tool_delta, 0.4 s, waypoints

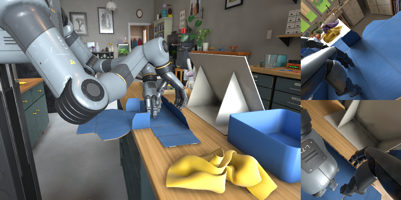R 67 222 724, -23 97 -7, 92 24 32, 68, tips 17 5 124, 27 90 125, 6 89 125, -16 89 121. L -6 277 779, 0 100 -2, -22 2 98, 59, tips 17 -4 123, 26 -75 125, 6 -83 124, -13 -54 121. Base. Camera 1096, 0 27 96, 100 1 0

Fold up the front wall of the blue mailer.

R503476525490500500496t500500500i499492500m500499500r500501500 L500505514497500500479t501478499i499512497m500505499r498482500 B500500500
